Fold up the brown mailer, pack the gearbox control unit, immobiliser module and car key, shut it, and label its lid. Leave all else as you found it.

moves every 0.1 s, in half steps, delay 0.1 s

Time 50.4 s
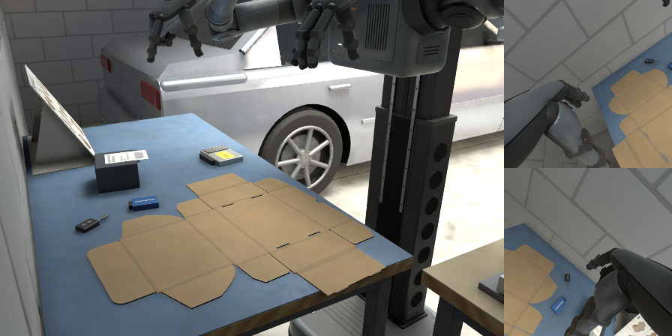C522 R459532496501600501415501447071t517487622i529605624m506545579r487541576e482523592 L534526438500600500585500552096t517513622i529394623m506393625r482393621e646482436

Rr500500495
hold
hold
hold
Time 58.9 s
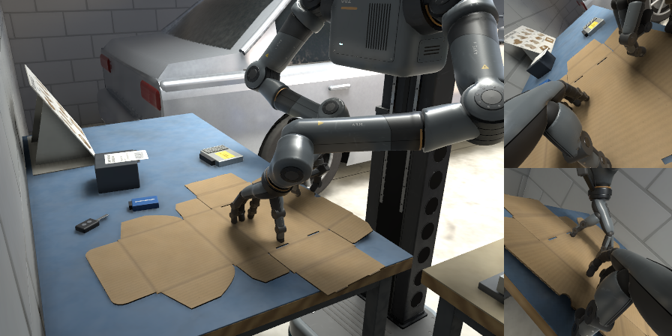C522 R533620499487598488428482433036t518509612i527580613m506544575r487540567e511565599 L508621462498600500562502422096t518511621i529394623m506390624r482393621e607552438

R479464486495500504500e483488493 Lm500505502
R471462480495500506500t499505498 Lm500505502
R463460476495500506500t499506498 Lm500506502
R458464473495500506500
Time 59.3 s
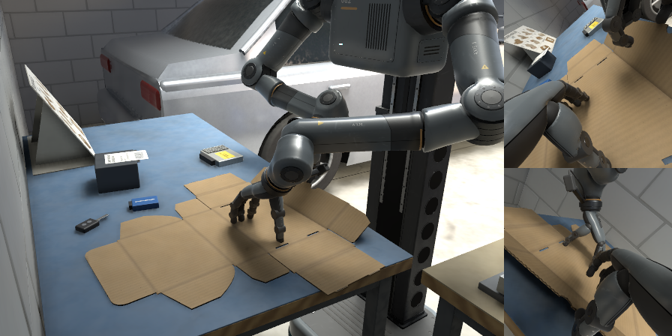C522 R530612497484597484429478433036t517509612i527580613m506544575r487540567e508563598 L507621462497600501562502422096t517511622i529394623m506391624r482393621e607552438

R453472470494502508500t499506498 Lt500497500
R444484473494504508500e483486491 Lm500507502
R439494479494506508500e482486497
R433506487494510506500e489490504
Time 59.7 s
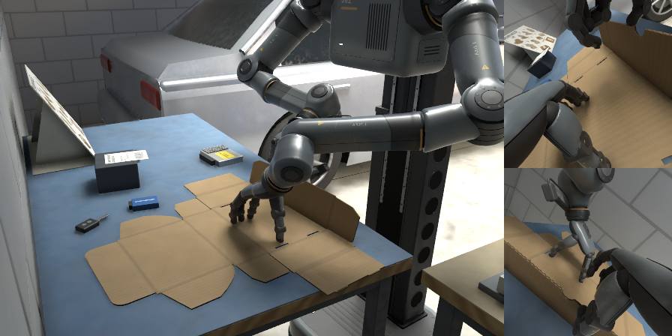C522 R520606492479596481429472435032t517513610i527580613m506544575r487540567e505561597 L507621462497600501562502422096t517511621i529394623m506391624r482393621e607552438

R434514495494514506500t499502500e494494508 Lm500508503
R438520502494514508500t499502501e498496507
R445528504496514507500t499501501 Lt499497501m500509503
R453528504495512506500t499501501 Lm500509502
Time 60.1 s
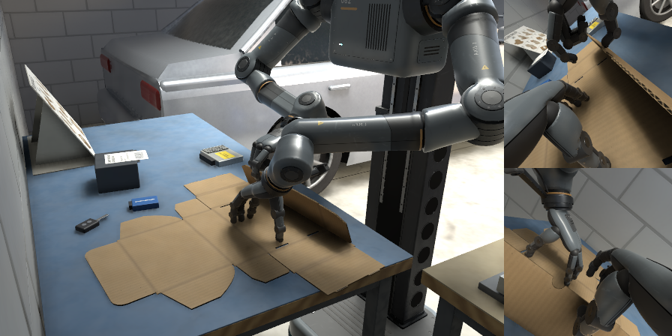C522 R508609492472594479425466443033t517513611i527580613m506544575r487540567e503559598 L507621462497600501562502422096t517510621i529394623m506391625r482393621e607552438

R463524503497510503500
R475518501499506502500t499501501
R485514498t499500501
Lm500509501
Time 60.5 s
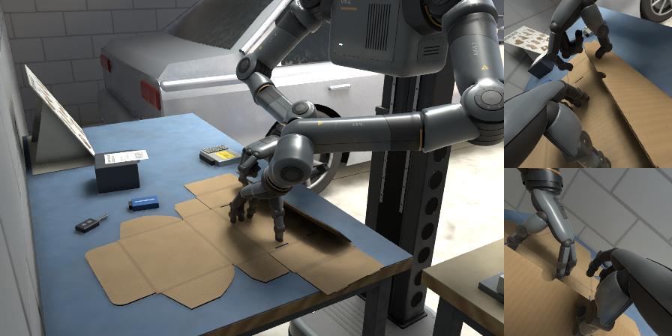C522 R502612493469593479422463449033t517513611i527580613m506544575r487540567e504560598 L507621462497600501562503422096t517511622i529394623m506392625r482393621e607552438

R491510499
hold
R494508500t499500502
R504496505502500499500 Lt501498500
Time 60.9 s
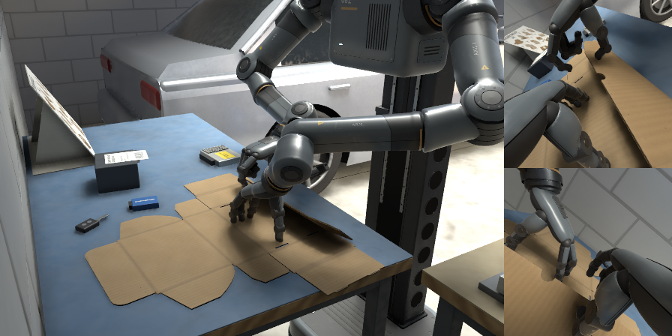C522 R501613493469593479422463449033t518512611i527580613m506544575r487540567e504560598 L507621462497600501562502422096t517510622i529394623m506393624r482393621e606552438

R515484514503500497500 Lm500508502
R528478523503500495500t499499501e500496513
R538480528505500494500e502498514
R542486529506500492500e507504515
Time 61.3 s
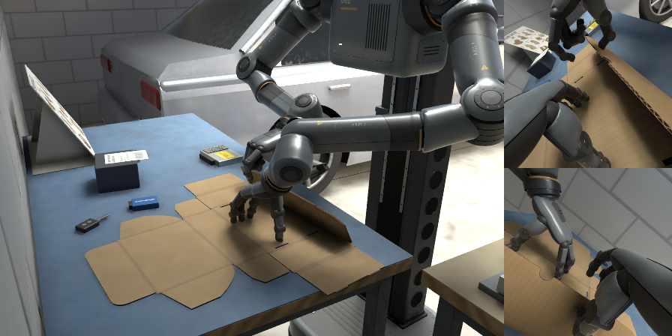C522 R506609497472594481421466449034t517512613i527580613m506544575r487540567e504560600 L507621462497600501562502422096t517511621i529394623m506393624r482393621e607552438

R542490529506500492500e508506514
R539486526505500494500t500500499
R534478523505500494500
R521462513 Lm500508503
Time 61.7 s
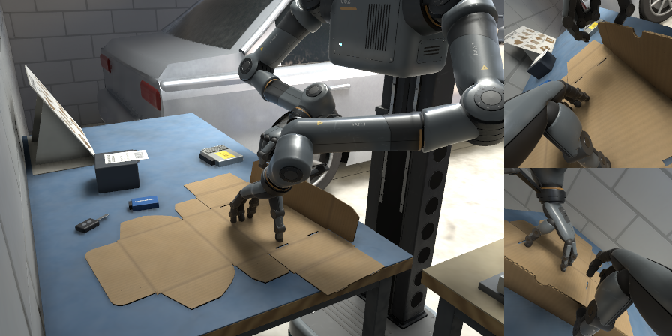C522 R516606503477596485420472447034t517511612i527580613m506544575r487540567e506561603 L507621462497600501562502421096t517511621i529394623m506393624r482393621e607552438

R505454503t501500499
R498470499
R498490499
R498498499
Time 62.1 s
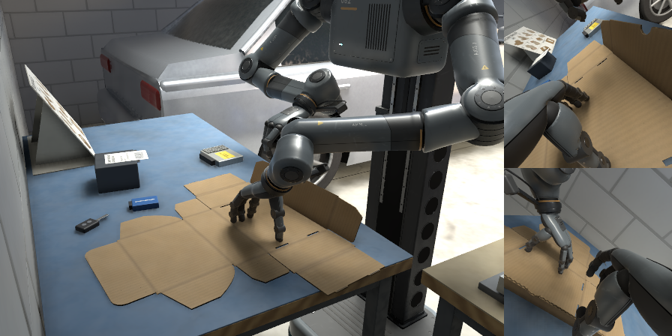C522 R518598504478596486419474447034t517511611i527580613m506544575r487540567e506561604 L507621462497600501562503421096t517510621i529394623m506393625r482393621e607552438

hold
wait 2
R499502496
Re494496495
Lm500507501
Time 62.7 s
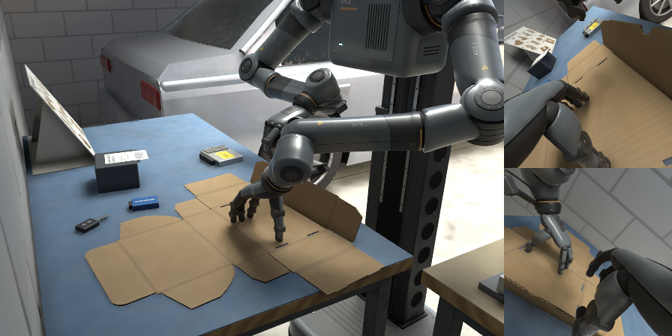C522 R518598504478596485419474447034t517511611i527580613m506544575r487540567e506561604 L507621462497600501562503421096t517510621i529394623m506393625r482393621e607552438

R498502499
hold
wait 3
Lt501498501
hold
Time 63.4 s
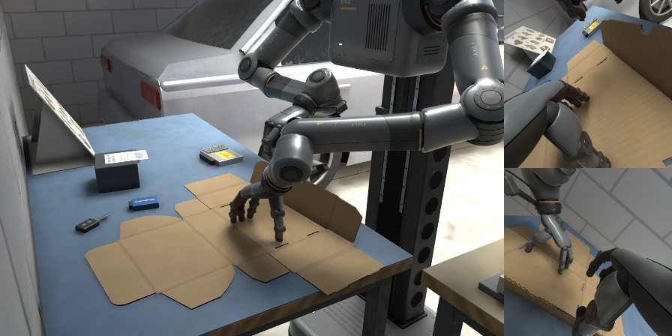C522 R518598504478596485419474447034t517511611i527580613m506544575r487540567e506560604 L507621462497600501562502421096t517510622i529394623m506393624r482393621e606552438

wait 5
Lm500506502
hold
hold
R499502498498498501500
R508502500495490506500
R518504503491480511500
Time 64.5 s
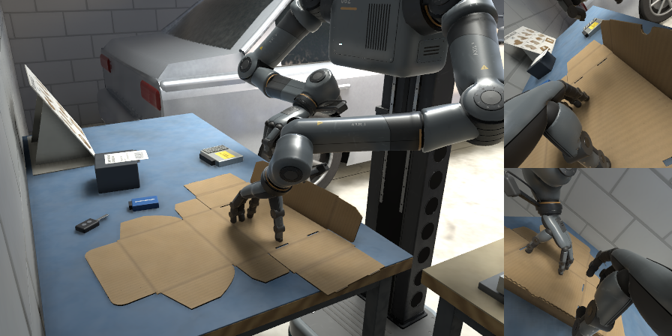C522 R518598504478596485420473447034t517511611i527580613m506544575r487540567e506560604 L507621462497600501562502421096t517510622i529394623m506393624r482393621e606552438

R523512501490476514500
R520524498491480511500
R506536494494486506500 Lm500506503
R491544490e496496499
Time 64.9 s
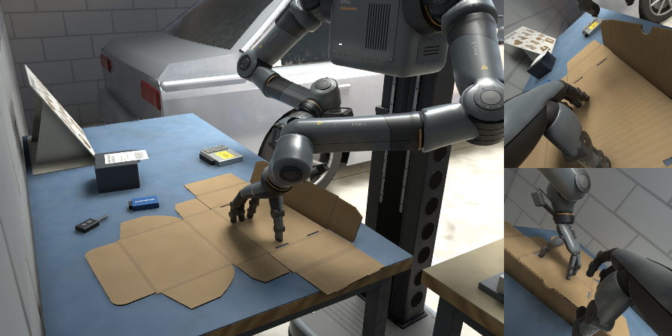C522 R522602503472592474432462437034t517511611i527580613m506544575r487540567e505558607 L507621462497600501562502421096t517510622i529394623m506393624r482393621e606552438

R481544485
R475536480500500500500 Lm500506502
R461518474500502500500
R449502470500506500500
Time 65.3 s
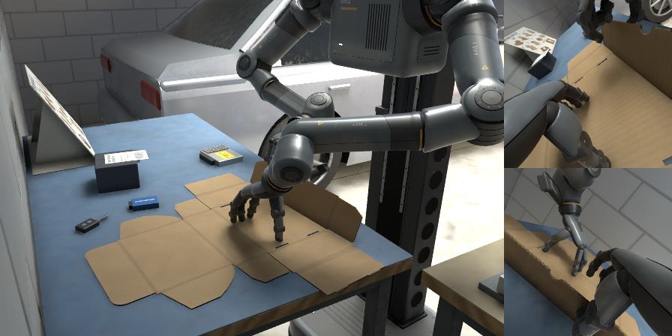C522 R518610500472592473434461436034t517511611i527580613m506544575r487540567e504558606 L507621462497600501562503421096t517510622i529394623m506393625r482393621e607552438

R448500472500510500500e490496480 Lm500505501
R453504477500514500500e494500479
R457512482500514500500t499501500
R460516485500514500500
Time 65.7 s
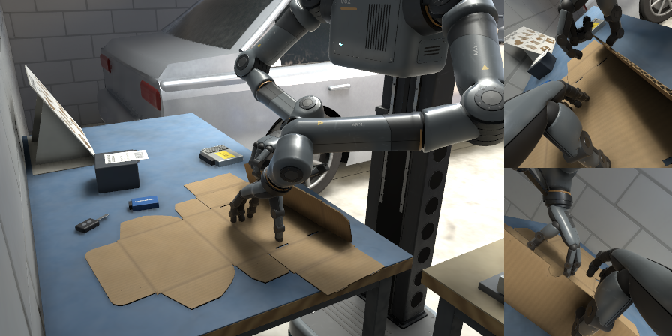C522 R508610495470592475428461442035t518511611i527580613m506544575r487540567e503558602 L507621462497600501562502421096t517510622i529394623m506393625r482393621e607552438

R469520488500512500500
R474520491500510500500t498501500 Lm500505501
R481516493
R488512495
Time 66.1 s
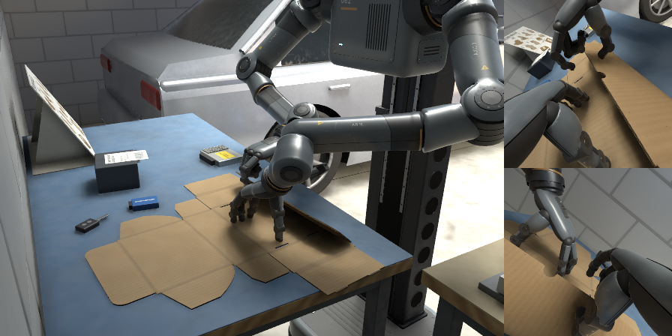C522 R502613493468592478424461448035t518511611i527580613m506544575r487540567e504560599 L507621462497600501562502421096t517509622i529394623m506393625r482393621e607552438

Rt498501501
R489510497
Lt501499500
R491508499t498502501
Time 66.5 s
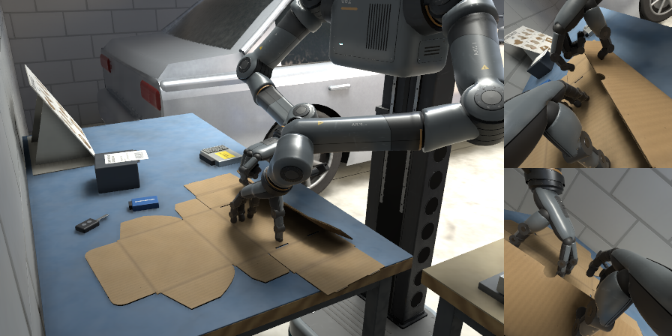C522 R502614493468592478423461448035t517511611i527580613m506544575r487540567e504560599 L507621462497600500562502422096t517509622i529394623m506393624r482393621e606552438

R497492503
R505476509e495492506
R520472519e497494511
R538474528e505502515 Lm500506502
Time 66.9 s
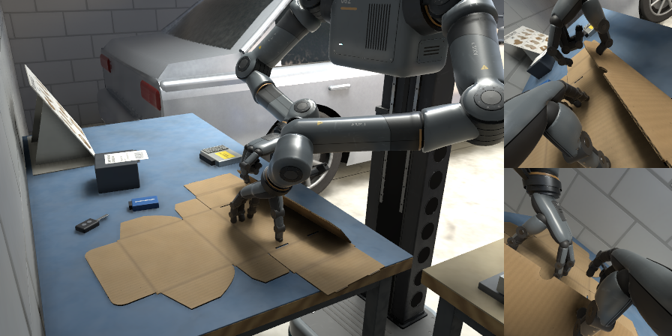C522 R503610495468592478424461449035t516511612i527580613m506544575r487540567e504559600 L507621462498600501562502421096t517510622i529394623m506393624r482393621e606552438

R546484534500500500500t500502500e512508517
R546490534e513508517
R545486530t501501500e513506515
R537478526t501500499
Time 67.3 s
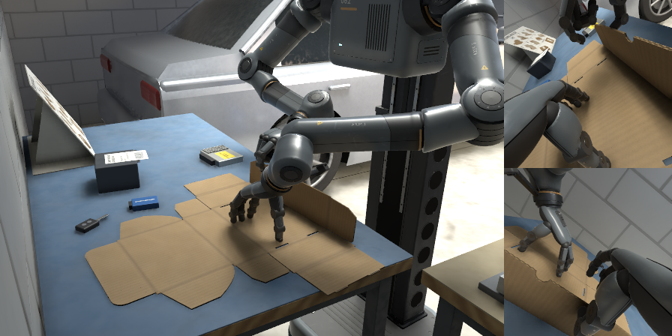C522 R513606502468592478424461449033t516513612i527580613m506544575r487540567e505560604 L507621462497600501562502421096t517510622i529394623m506393624r482393621e606552438

R521462514t501499499
R506452505
R498468499
R498490499
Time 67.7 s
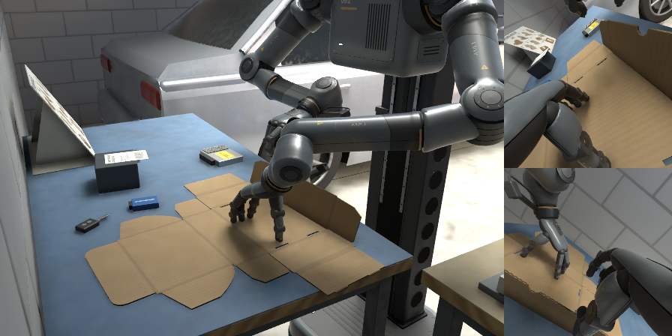C522 R518598505468592478424461448034t517512611i527580613m506544575r487540567e507560606 L507621462497600501562502421096t517510622i529394623m506393624r482393621e606552438

hold
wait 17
Rt500498502i500503503m500500502
Rt500493508i501510509m500503518r500499509
Rt500484511i501518511m500517538r500507534
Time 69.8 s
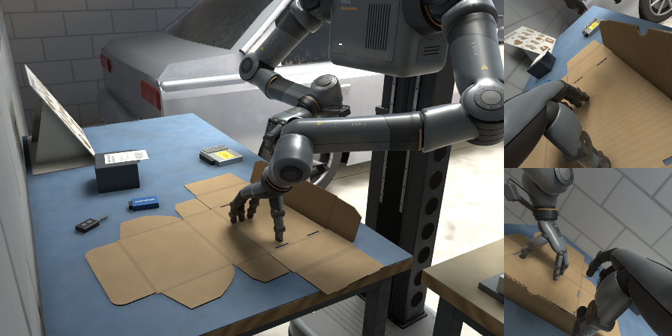C522 R518597505468592478424461448035t517512612i527581614m506544575r487540567e507560606 L507621462497600501562502421096t517510622i529394623m506393624r482393621e606552438

Rt500479508i502520507m500548545r498533551
Rt500483503i501511502m500558530r496559543
Ri500504500m500544511r496554520 Lt500498500
Ri500501499m500522500r497534503
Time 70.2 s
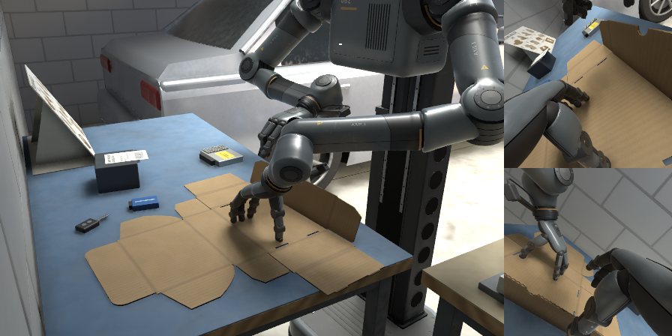C522 R518597505468592478424461448088t516490623i529605624m506585625r485570619e507560606 L507621462497600501562502421096t517510622i529394623m506393624r482393621e606552438

Rr498516498 Lm500506503
hold
hold
Lm500506502
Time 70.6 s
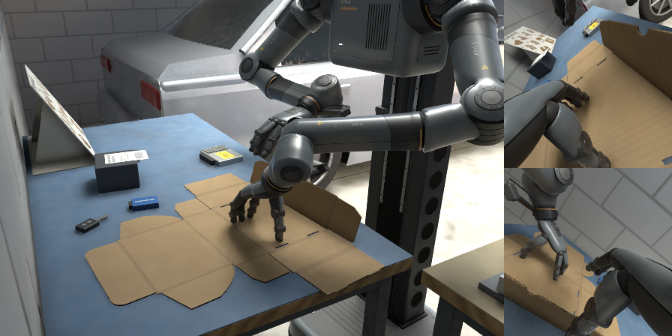C522 R518597505468592478424461448096t516488622i529602625m506607625r482606622e506560606 L507621462497600501562503421096t517509621i529394623m506393625r482393621e607552438

hold
Re512510505 Lm500506501
R497500497e537526520
R498500499500502500500e559536530
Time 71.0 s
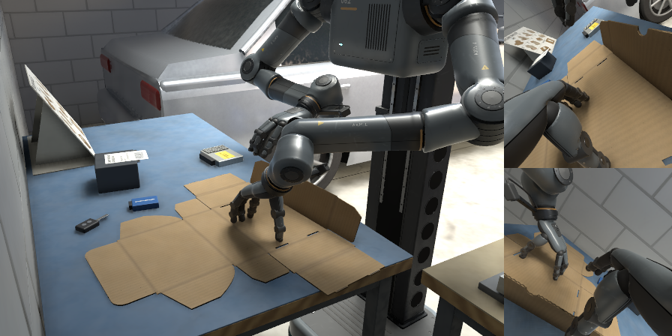C522 R518597505468592478424461448096t516487622i529602625m506607625r482607621e507561606 L507621462497600501562503421096t517510621i529394623m506393625r482393621e607552438

R498500499e568538531
R496500499e572536530
Re575532527
R496502499e578528524
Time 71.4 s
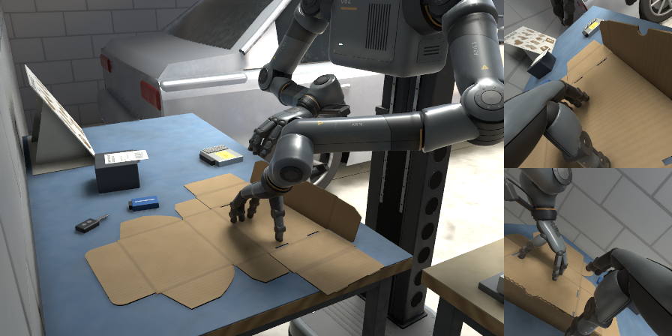C522 R518597505468592478423461449096t516487622i529602625m506607625r482607621e522569612 L507621462497600501562502421096t517510621i529394623m506393625r482393621e607552438

R496502499501500502500e583526519
R494500500499498502500t500508502i500499500m500497500r500497500e575518519
R489496504499486502500t500514502i499494500m500491500r501492500e529496533
R481492512497474503500t500516501i499490499m500488500r501489500e476470551 Lm500506501
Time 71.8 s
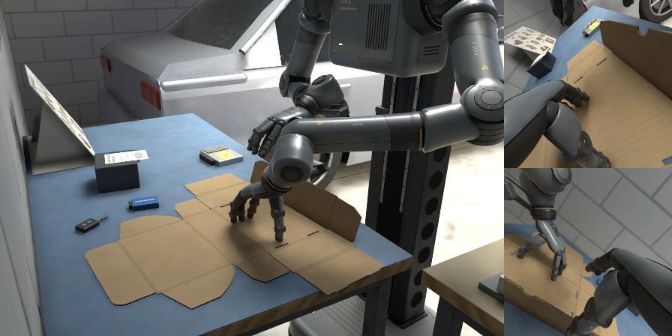C522 R518597505468592477425461447094t516491623i528599626m506605625r482605621e539574617 L507621462497600501562502421096t517509621i529394623m506393625r482393621e607552438

R473490523495468504500t500512500m500488500r501489500
R470492532495466504500t500510500i499493499m500488500r501489500
R472496540497466503500i499490500m500488500r501489500
R474498544497466503500t500508500i499494500m500488500r501489500
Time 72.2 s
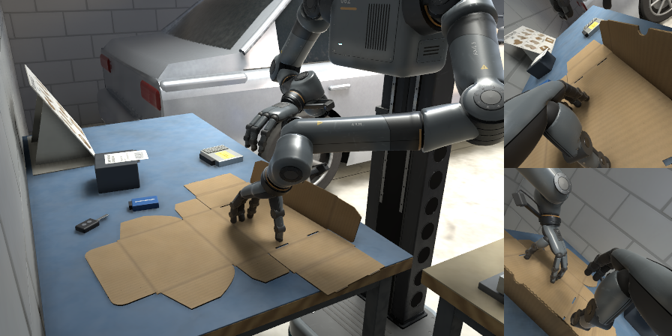C522 R512595511472590467441457432065t517508624i527588625m506590625r484590621e531564630 L507621462498600501562502421096t517510621i529394623m506393624r482393621e606552438

R477500547496466501500t500504500i500495500m500495500r500495500 Lm500506502
R481508548496468501500t500503500i500496500m500495500r500495500
R487532540497470503500i500498500m500499500r500496500
R491556526497474503500t501513498i499492499m500495499
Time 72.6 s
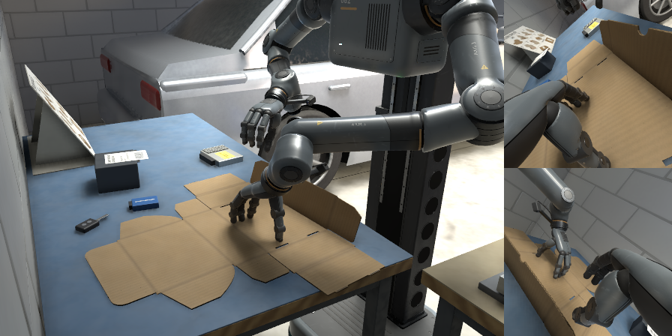C522 R508596521479589459459454421051t517513624i527581625m506581625r484582621e526546646 L507621462498600501562502421096t517510621i529394623m506393624r482393621e606552438

R491572511498484501500t500500499i500499500m500499500e551534503
R487578500500492500500t501511498i499493499m500496499e562558485
R483576493t500495501i500502501m500501501e578570474
R478568490e577568466
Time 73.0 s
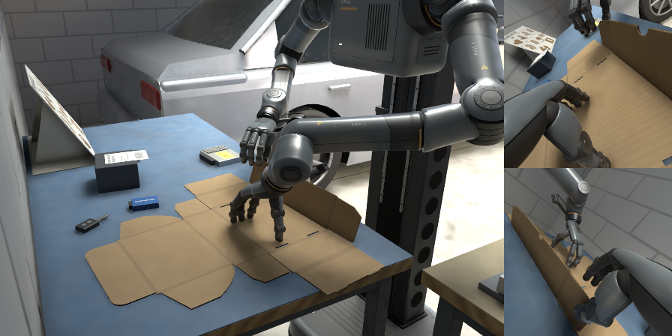C522 R506611524483588456469453418039t517521623i526575624m506577624r485579621e536551647 L507621462498600501562502421096t517510621i529394623m506393624r482393621e607552438

R466536485502498499500e506530473
R456504478504492499500e428490482 Lt501499501m500507503
R455492468506482498500e383468479
R461496462508474498500e376464465
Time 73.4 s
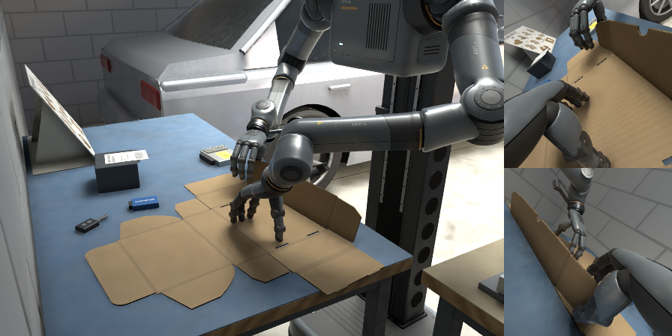C522 R499617520486589457472454415048t518514624i526579625m506579625r485579621e538558641 L507621462497600501562502422096t517510622i529394623m506393625r482393621e606552438

R471498452510470497500t499500500e383464454 Lm500506502
R480498448512468498500t499501499e399470443 Lt501498500
R491496444510468499500e426482441
R501498443506470498500e450498440 Lm500505501
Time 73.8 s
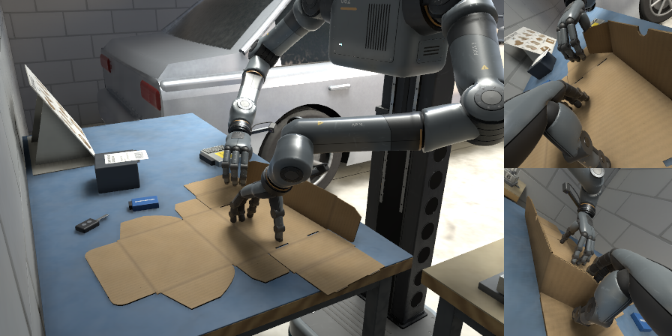C522 R493616510496592461492461408049t517513624i526579625m506579625r485579621e514551632 L507621462497600501562503421096t517510622i529394623m506394625r482393621e607552438

R514498442502470499500e468512443
R521500445501470498500
R529500451502470493500
R537502457501472491500
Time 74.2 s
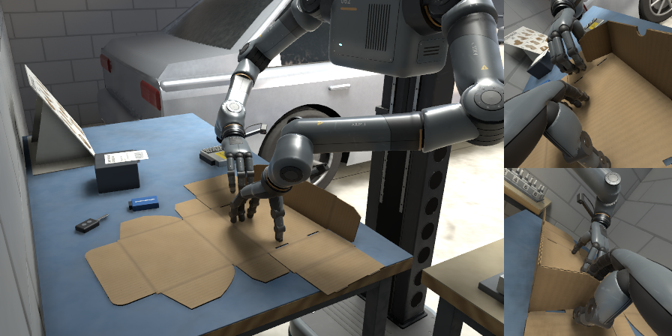C522 R496616500505593463510463408049t517514623i526579625m506579625r485579621e505552620 L507621462497600501562502421096t518510622i529394623m506393625r482393621e607552438

R546504465501472491500t499502501
R551504474503474491500
R550504485503476491500
R544504493502478493500t501502500
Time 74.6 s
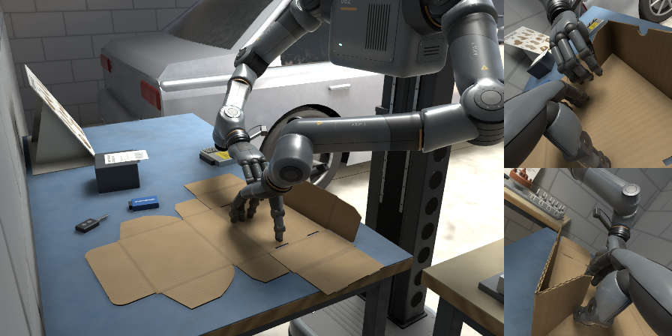C522 R508616492520592467528463412048t515514624i526579625m506579625r485579621e503555610 L507621462497600501562502421096t518510622i529394623m506393625r482393621e607552438

R539506498503482495500
R530506503503486495500
R522504504t502501500
R516502504 Lt500498501
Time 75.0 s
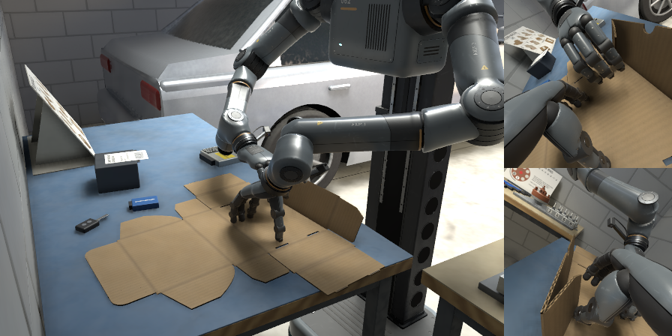C522 R516617492527592471537463415047t516515624i526579625m506579625r485579621e502556606 L507621462497600501562502421096t518510622i529394623m506393625r482393621e607552438

R507502502
hold
Lm500505502
Rt501500500
Rt501499500
Lt500499500
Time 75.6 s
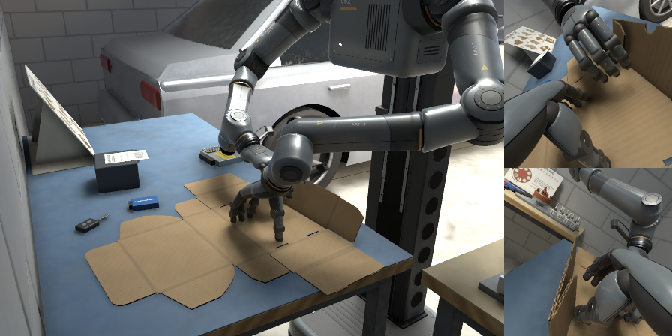C522 R517617492527592472537463415047t517516624i526579625m506579625r485579621e502556607 L507621462497600501562502421096t517509622i529394623m506393625r482393621e607552438

hold
Rt501499499
hold
Lm500505501
Rt500499500
hold
hold
Rt500499501 Lm500504502
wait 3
R484488501499508502500
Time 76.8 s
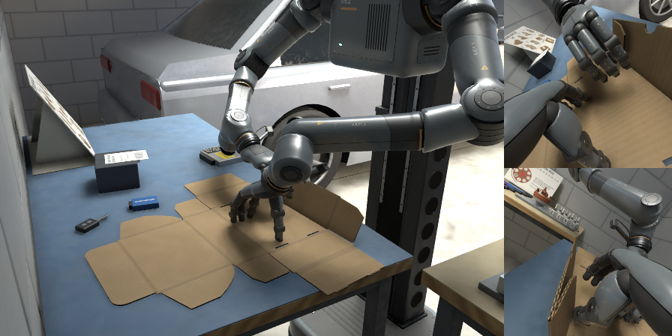C522 R517617492527592472537463415048t517514624i526579625m506579625r485579621e502556607 L507621462497600501562502421096t517509622i529394623m506393625r482393621e607552438

R468474504497516505500
R453474510496524507500
R442480516497530509500
R441486526497532509500
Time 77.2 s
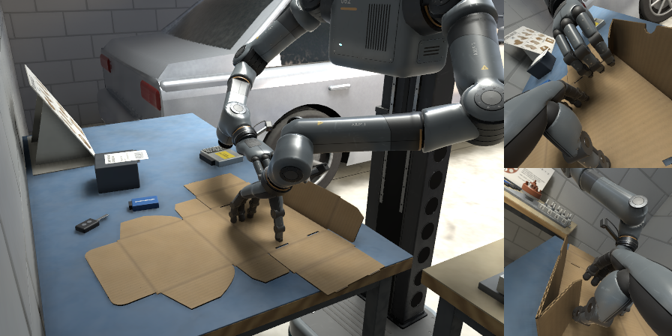C522 R511613493521592467529462412049t517514624i526579625m506579625r485579621e502553612 L507621462497600501562502421096t517509622i529394623m506393625r482393621e607552438

R447492537497532509500t500501500
R455498545499532509500
R466496546499530504500
R482462529498524501500
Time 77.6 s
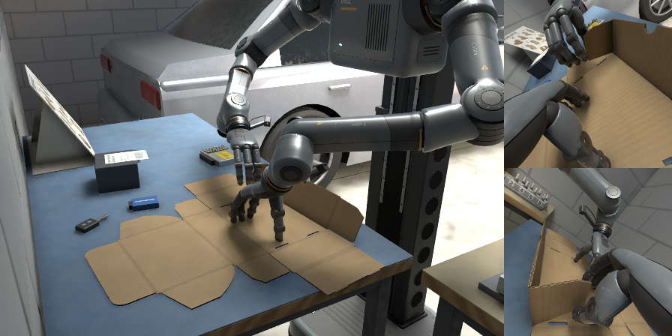C522 R499610502505593463510462408048t517514624i526579625m506579625r485579621e503547623 L507621462497600501562502421096t517509622i529394623m506393625r482393621e607552438

R486430508498516501500
R463440495496512501500 Lt501499500
R434474489496512499500
R414510486498514499500
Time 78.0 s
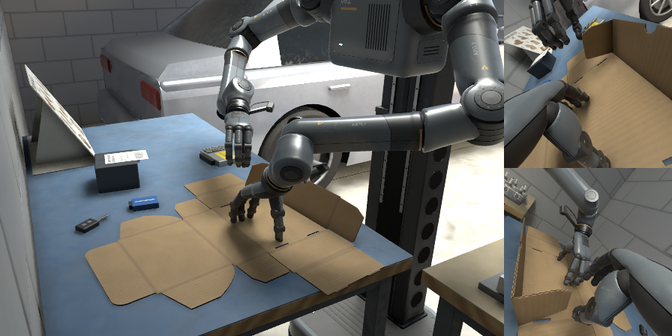C522 R494599505498592460497460408048t517514624i526579625m506579625r485579621e498535628 L507621462497600501562502422096t517509622i529394623m506393625r482393621e607552438

R405530485498512501500e528566483
R402540486496512501500e534576475
R404544487496512501500
R410544486496510501500
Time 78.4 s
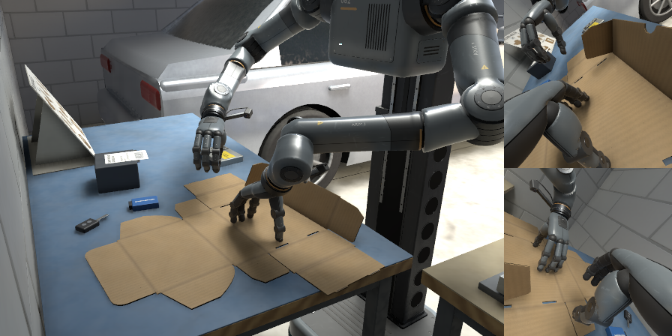C522 R474604503495591458488458410048t517514624i526579625m506579625r485579621e504547624 L507621462497600501562502421096t517509622i529394623m506393625r482393621e607552438

R422548484498510501500
R452554485 Lm500505501
R481554487
R498544492
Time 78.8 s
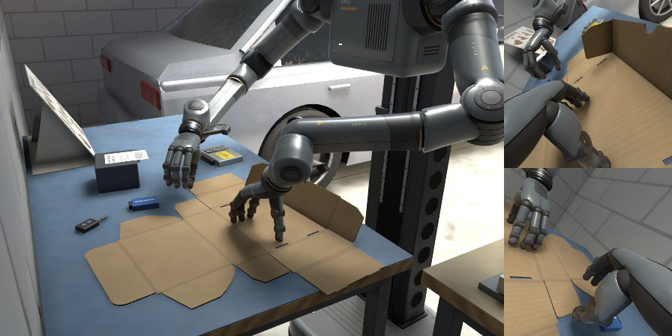C522 R459614501492590457483456412048t517514624i526579625m506579625r485579621e507557614 L507621462497600501562502421096t518510622i529394623m506393625r482393621e607552438

R501530496
R499516498500502500500
R499514498
Rt499497500
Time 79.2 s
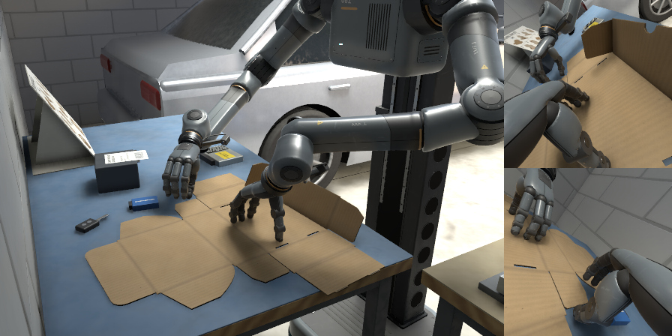C522 R459619500492590457482456412045t517517623i526579625m506579625r485579621e510561611 L507621462497600500562502421096t517510622i529394623m506393624r482393621e606552438

Rt499496500
Rt499495500
hold
Rt499494501
R499512496 Lm500505502
Rt499494501
Rt499494501
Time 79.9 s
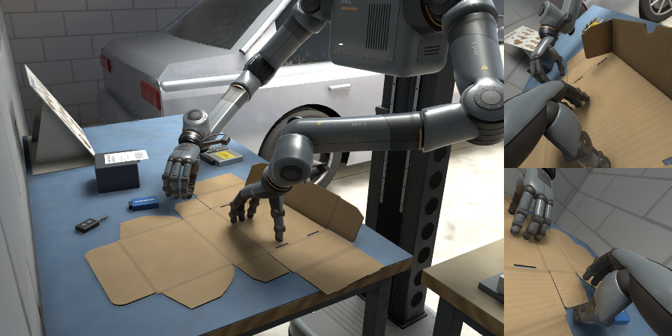C522 R459619500492590457482457412046t517516623i526579625m506579625r485579621e509561611 L507621462497600500562502422096t517509622i529394623m506393624r482393621e606552438

Rt499493501
Rt499493500
Lm500505502
Rt499493500
Rt499492500
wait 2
R503512491
R507510483
R509510483t499493501
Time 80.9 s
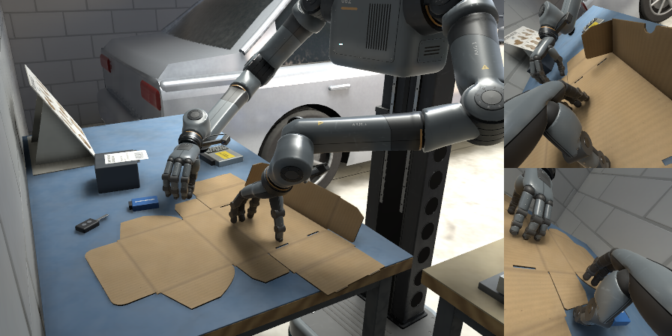C522 R459619500492590457482457412048t516514623i526579625m506579625r485579621e509561611 L507621462497600501562502422096t517509622i529394623m506393625r482393621e606552438

R508512485498498501500t501496501
Rt503498501
R504512493t504500501 Lm500506501
R505506494t504501501
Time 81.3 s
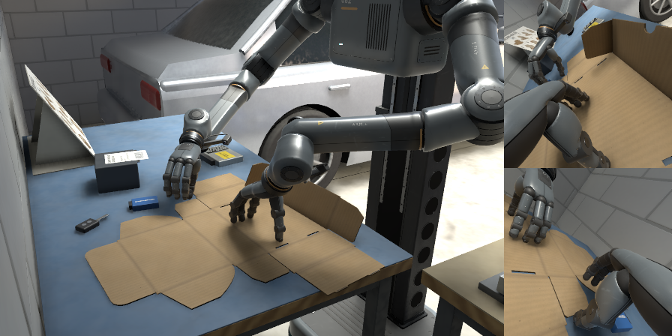C522 R459618498491590458483457411053t513509623i526579625m506579625r485579621e508560610 L507621462497600501562502422096t517509622i529394623m506393625r482393621e606552438

R503500495t505501501
R503492495t504501500 Lm500505502
R503484495t503502500
R504478493t501503500
